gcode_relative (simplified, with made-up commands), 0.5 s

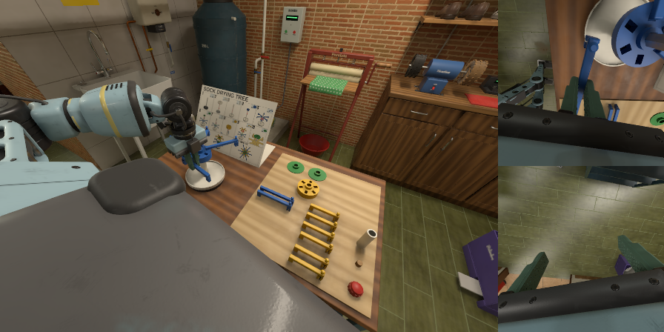R 367 -403 1197, 1 1 -100, 86 51 1, 110. L 335 474 1010, 1 0 -100, 100 -4 1, 11. Base. Head 39 44. Camera 107 52 1424, 56 46 -69, 63 -78 0

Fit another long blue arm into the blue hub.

T2 G91 G1 X-8.3 Y75.5 Z21.4 A-0.4 B0.3 C38.6 S0.0
